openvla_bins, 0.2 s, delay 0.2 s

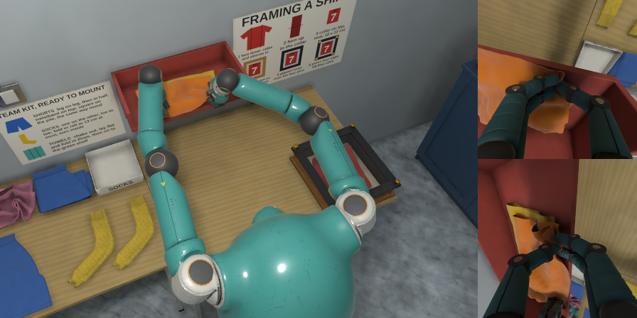R -94 -225 1562, -26 8 96, 35 94 2, 0, tips 0 -3 142, 12 5 144, -12 5 144. L -294 -161 1529, -11 39 91, -83 47 -30, 0, tips 0 8 143, 12 -5 143, -12 -8 145. Base. Camera 1491, 1 -59 -81

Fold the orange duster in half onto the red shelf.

128 128 128 128 128 128 0 128 128 128 128 128 128 128 128 128 129 127 128 128 128 128 0 128 123 125 128 132 126 128 132 126 128 128 128
